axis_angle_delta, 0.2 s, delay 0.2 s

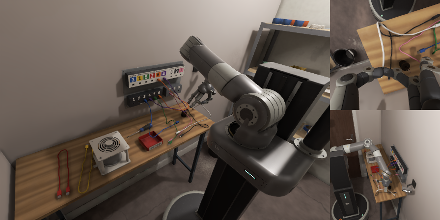R -304 -498 956, 8 -2 -100, 94 -32 9, 0, tips 0 -14 158, 30 103 173, 0 4 162, -30 95 176. Base. Camera 568 162 1562, -52 -66 -55, -81 58 7

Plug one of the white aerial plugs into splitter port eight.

position: 0.6 1.5 -2.4; rotation: -0.43 -0.90 0.01 1.1; thumb: 0.0 1.9 -1.4; index: 0.0 0.5 -0.3; middle: 0.0 -3.1 -2.9; ring: 0.0 0.0 -0.1
base: 0.0 0.0 0.0
